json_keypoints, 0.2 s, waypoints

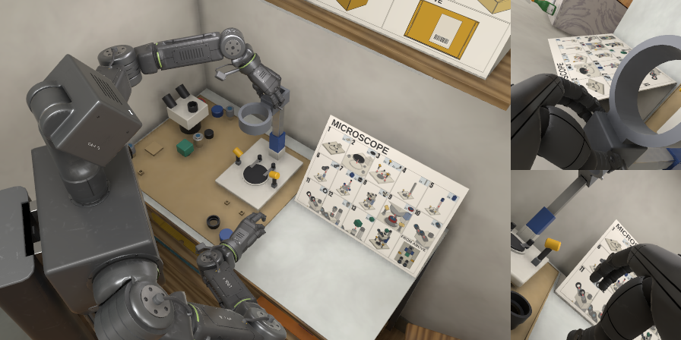R 398 142 87, 58 32 -75, 62 42 66, 55, tips 13 6 104, 20 73 105, 5 73 106, -8 34 55, -18 32 50. L 536 402 304, 26 16 -95, -50 87 1, 38, tips 13 -12 105, 20 -63 105, 6 -63 105, -8 -36 47, -18 -35 43. Base. Camera 149 -554 1278, 21 59 -78, 94 -34 0
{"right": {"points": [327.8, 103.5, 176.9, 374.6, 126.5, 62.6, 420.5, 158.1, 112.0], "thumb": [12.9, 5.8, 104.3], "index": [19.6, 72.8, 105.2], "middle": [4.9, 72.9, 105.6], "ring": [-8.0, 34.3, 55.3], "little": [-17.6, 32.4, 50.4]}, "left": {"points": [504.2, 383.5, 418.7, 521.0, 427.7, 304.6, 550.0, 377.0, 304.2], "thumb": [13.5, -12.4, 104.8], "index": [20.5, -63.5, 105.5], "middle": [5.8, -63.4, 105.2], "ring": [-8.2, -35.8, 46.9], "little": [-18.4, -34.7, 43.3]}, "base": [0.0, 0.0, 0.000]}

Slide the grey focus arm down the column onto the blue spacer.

{"right": {"points": [327.3, 103.4, 177.2, 374.1, 126.3, 62.9, 420.1, 158.0, 112.4], "thumb": [13.0, 5.5, 104.2], "index": [19.5, 72.6, 105.2], "middle": [4.9, 72.8, 105.6], "little": [-17.9, 32.9, 49.9]}, "left": {"points": [504.6, 383.0, 413.7, 524.3, 420.9, 299.5, 545.9, 383.2, 299.0], "thumb": [16.5, -50.1, 91.6], "index": [18.0, -42.7, 99.6], "middle": [4.9, -44.8, 99.0], "ring": [-8.3, -36.0, 46.7], "little": [-18.2, -34.7, 43.3]}, "base": [0.0, -0.1, 0.000]}
